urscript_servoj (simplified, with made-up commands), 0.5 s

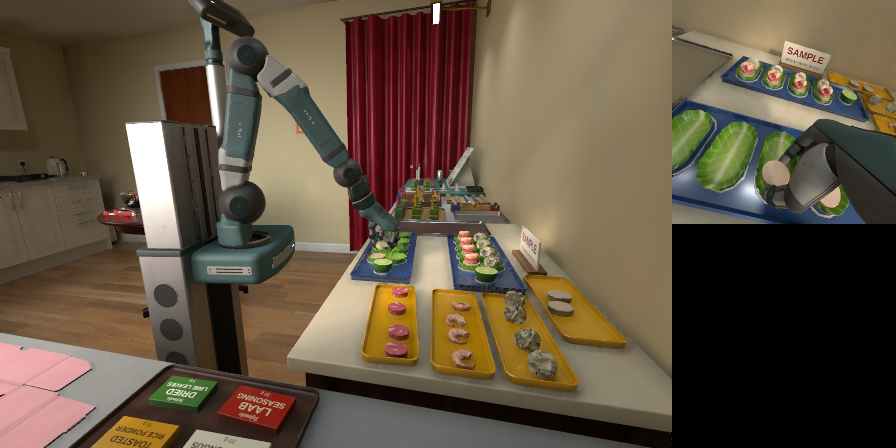R joints -14 2 145 5 46, 417 127 33, -9 42 -90, 90 -36 -26, 20, tips 15 22 124, 15 70 125, 6 43 69. Torso joints 519. Base. Camera 424 -799 314, -15 96 -23, 99 14 -4
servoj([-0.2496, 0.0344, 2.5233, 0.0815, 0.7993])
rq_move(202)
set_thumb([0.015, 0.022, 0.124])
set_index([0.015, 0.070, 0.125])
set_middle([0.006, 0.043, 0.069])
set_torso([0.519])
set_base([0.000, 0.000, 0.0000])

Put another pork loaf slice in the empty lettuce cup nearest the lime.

servoj([-0.2493, 0.0308, 2.5229, 0.0853, 0.7994])
rq_move(188)
set_thumb([0.015, 0.017, 0.124])
set_index([0.015, 0.074, 0.125])
